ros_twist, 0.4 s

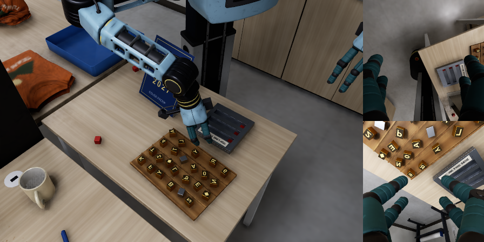R 362 -320 183, 10 26 -96, -92 39 1, 47, tips 19 -30 132, 19 33 132, -19 33 132, -19 -33 132. L 510 38 361, 0 0 -100, 0 -100 0, 112, tips 19 66 131, 19 -66 131, -19 -66 131, -19 66 131. Base. Camera 811 -627 836, -59 32 -75, 48 88 0

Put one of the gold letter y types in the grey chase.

right_twist: {linear: {x: -0.074, y: 0.036, z: -0.199}, angular: {x: 0.25, y: -0.02, z: 1.12}}
right_gripper: {position: 0.031}
right_thumb: {thumb_x: 0.000, thumb_y: 0.006, thumb_z: 0.000}
right_index: {index_x: 0.000, index_y: -0.006, index_z: -0.001}
right_middle: {middle_x: 0.000, middle_y: -0.006, middle_z: -0.001}
right_ring: {ring_x: 0.000, ring_y: 0.006, ring_z: -0.001}
left_twist: {linear: {x: 0.001, y: 0.000, z: 0.000}, angular: {x: 0.00, y: 0.00, z: 0.00}}
left_gripper: {position: 0.112}
left_thumb: {thumb_x: 0.000, thumb_y: 0.000, thumb_z: 0.000}
left_index: {index_x: 0.000, index_y: 0.000, index_z: 0.000}
left_middle: {middle_x: 0.000, middle_y: 0.000, middle_z: 0.000}
left_ring: {ring_x: 0.000, ring_y: 0.000, ring_z: 0.000}
cmd_vel: {linear: {x: 0.000, y: 0.000}, angular: {z: 0.000}}
